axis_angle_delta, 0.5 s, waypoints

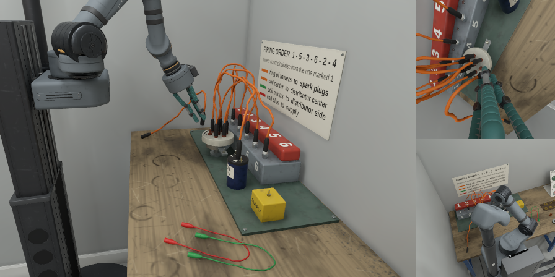R 472 9 190, 50 2 -87, -40 -88 -25, 20. Base. Camera 174 -991 515, 29 88 -37, 95 -31 3

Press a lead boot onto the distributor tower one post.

position: 3.9 3.1 -1.7; rotation: 0.02 -0.63 -0.77 8.3; gripper: 1.0
base: 0.0 0.0 0.0
